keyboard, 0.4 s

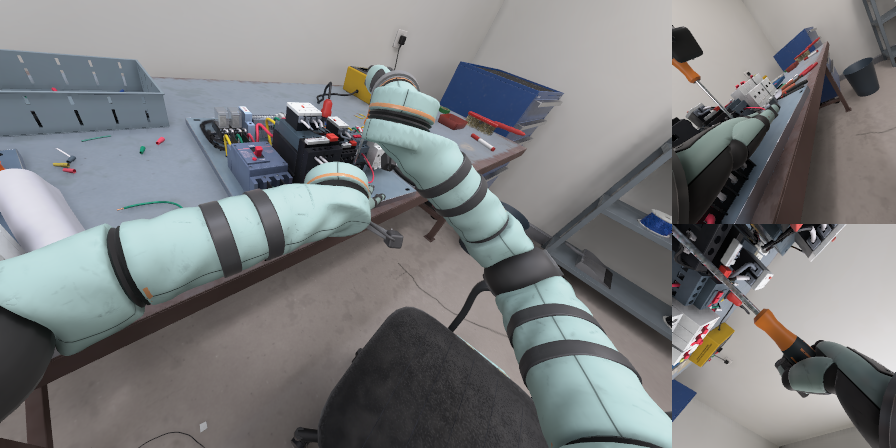R 138 82 492, 65 -1 76, -75 -16 64, 0, tips 31 65 78, 15 33 53, 5 34 54. L 118 306 354, 25 94 22, -21 28 -94, 25, tips 47 -87 63, 22 -121 81, 3 -129 86. Base. Head -28 15. Camera 312, 16 66 74, 97 -24 0

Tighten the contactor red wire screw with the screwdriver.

R> a30 f1 w15 q35 L> d1 r1 s1
